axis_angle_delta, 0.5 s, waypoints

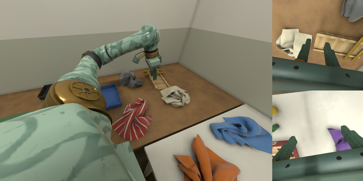R 302 -361 182, 0 1 -100, 0 100 1, 110. L 486 426 121, 22 -6 -97, 31 95 1, 33. Base. Head 62 42. Camera 183 74 413, 35 66 -67, 88 -47 0

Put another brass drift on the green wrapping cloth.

right position: 0.0 0.0 0.0
left position: 11.5 14.0 -3.4; rotation: -0.40 -0.21 0.89 0.9
base: 0.0 0.0 0.0
head: -0.1 0.0
